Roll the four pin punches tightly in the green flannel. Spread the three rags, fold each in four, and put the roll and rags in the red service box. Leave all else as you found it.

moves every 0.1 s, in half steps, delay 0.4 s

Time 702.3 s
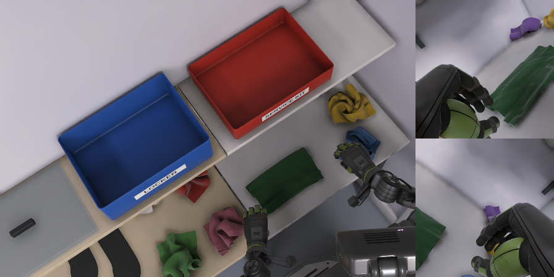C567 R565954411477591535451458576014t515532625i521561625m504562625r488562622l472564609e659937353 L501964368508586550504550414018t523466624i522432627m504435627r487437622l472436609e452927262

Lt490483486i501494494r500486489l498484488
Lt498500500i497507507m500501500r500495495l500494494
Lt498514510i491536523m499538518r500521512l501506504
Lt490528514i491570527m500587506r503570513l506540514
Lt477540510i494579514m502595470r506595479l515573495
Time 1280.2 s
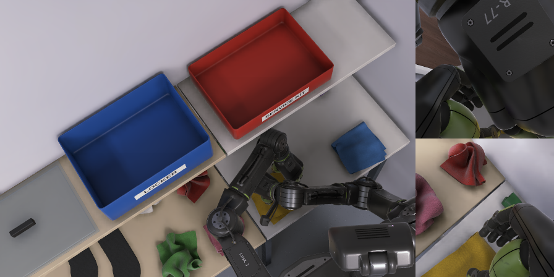C567 R499962384498600501422498563047t515516624i521578626m504578625r488578621l473580609e583953383 L517961402478596519426471560034t515478624i521429625m504429625r488428621l472426609e473906348

R523498476500470500500 L492498489497472494500
R520496477500470500500 L492498489498470492500
R520496477501470503500 L491496491498470492500
R522498478501470503500 L490496490499470493500
R521498479500470500500 L490498490499470493500
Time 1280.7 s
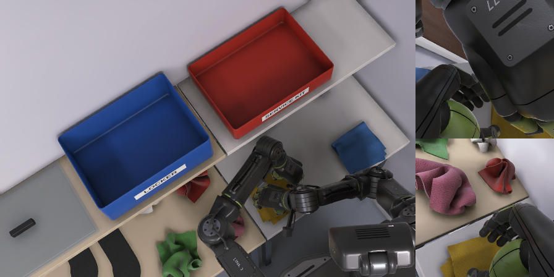C567 R506962373498600500407498537047t515516624i521578626m504578625r488578621l473580609e592950390 L518960397478597510410476536034t515478624i521429625m504429625r488428621l472426609e467908344

R520496484500470500500 L489498491499470493500
R518496492500470500500 L487496495499470493500
R516498495500470500500 L484496496500470491500
R514498499501470498500 L484498496502470492500e474502472
R516498500499470497500 L484498496501470494500
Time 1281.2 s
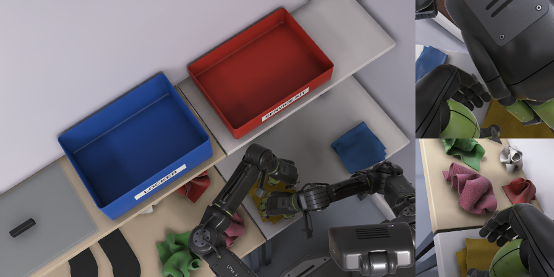C567 R512962367497600500400497509047t515516624i521578626m504578625r488578621l473580609e599949393 L515960395483599502402483509034t515478624i521429625m504429625r488428621l472426609e460911337

R516496500499470497500 L483496497502470492500
R517496503501472498500 L483496497502470492500
R518498508501478498500 L479496493502470492500
R522498514501488498500 L474496490502472492500
R527498526501504498500 L468496484504472493500
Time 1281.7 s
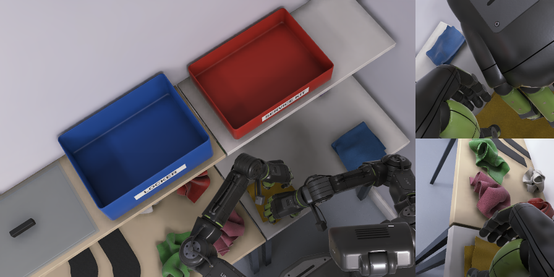C567 R516961367498600500401498483047t515516624i521578626m504578625r488578621l473580609e605945398 L512960394490599499402490484034t515478624i521429625m504429625r488428621l472426609e453913329

R530498533499514497500 L465496480504474493500
R520498522498512499500 L476496486502484497500
L493496496501494498500
hold
L501500498
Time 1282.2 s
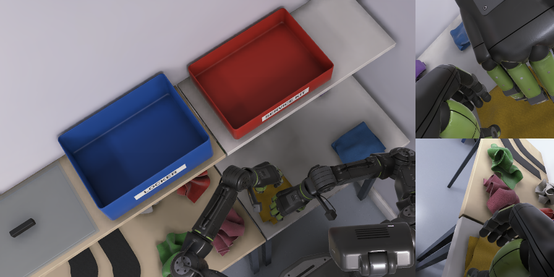C567 R521961370499600500406499465047t515516624i521578626m504578625r488578621l473580609e611940401 L506959392498600499410498457034t515478624i521429625m504429625r488428621l472426609e447915318

R503500502502502501500 L497500496500498500500
R516500520503514499500 L482498488503488499500
R529498539503526499500 L463496479505476496500
R535498547500530500500 L455494475506472494500
R534498549500530500500 L456494476506472494500
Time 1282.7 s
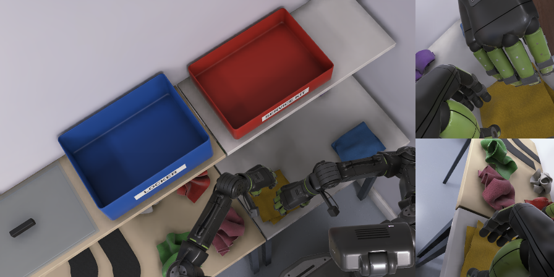C567 R524961374500600499404500472047t515516624i521578626m504578625r488578621l473580609e615940401 L502959390501600501415501447034t515478624i521429625m504429625r488428621l472426609e444915314

R530498549502530501500 L462494481506470494500
R525498553502532501500 L468492487506470494500e487492454
R520498555499532502500 L475494491505470496500e489490462
R517498555501530503500 L480494495505470498500
R517498555502530501500 L481492496505470498500
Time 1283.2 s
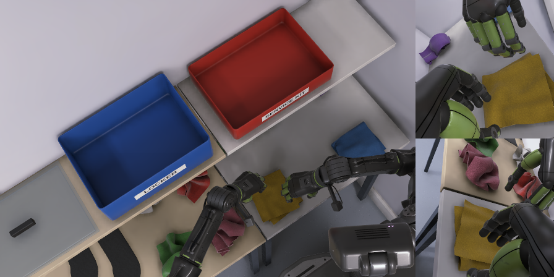C567 R531961384500600500400500493047t515516624i521578626m504578625r488578621l473580609e625937400 L493958386504600505427506432034t515478624i521429625m504429625r488428621l472426609e440915301

R515496554502530501500 L482492495505470498500
R515498554501530503500 L482494495506470497500
R515498554501532503500 L481492496506470497500
R517496555502532501500 L481492496505468498500
R520496555502530501500 L489492496505468498500
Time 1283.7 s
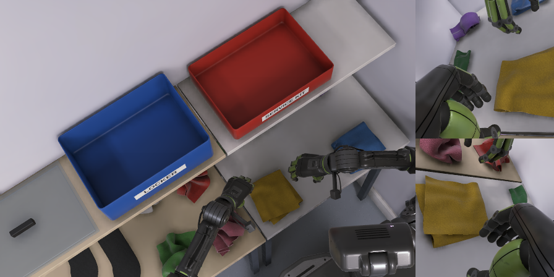C567 R537961400499600501403499523047t515516624i521578626m504578625r488578621l473580609e634934399 L486957384506599512450513414034t515478624i521429625m504429625r488428621l472426609e437914291

R522496558503530504500 L491492495504470500500
R527496563504532505500 L495492497504470500500
R533496569505532503500 L500490500504472500500
R535496572506530506500 L506488501503472502500
R538494576506530506500 L508486502503472502500
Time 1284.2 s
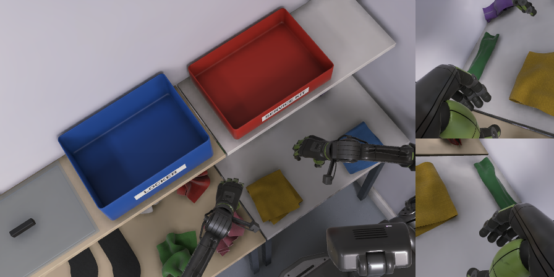C567 R539961415498600502413497549047t515516624i521578626m504578625r488578621l473580609e636933398 L480955383504598519478519404034t515478624i521429625m504429625r488428621l472426609e437916284

R511496501502500501500 L510496499499506502500 B500500500
hold
hold
hold
hold
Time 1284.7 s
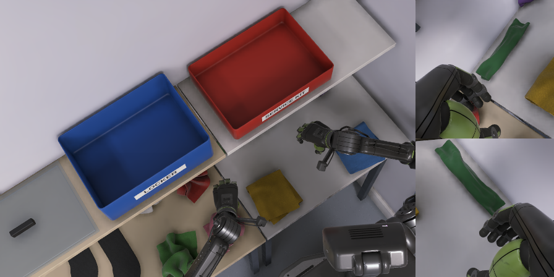C567 R541960427496600504424494565047t515516624i521578626m504578625r488578621l473580609e638933398 L477954384499597523505523403034t515478624i521429625m504429625r488428621l472426609e439921285

R507498499e487510499
R505498498500500500500e481522494
L505498498500500500500
R505500503500500500500e473540483
hold
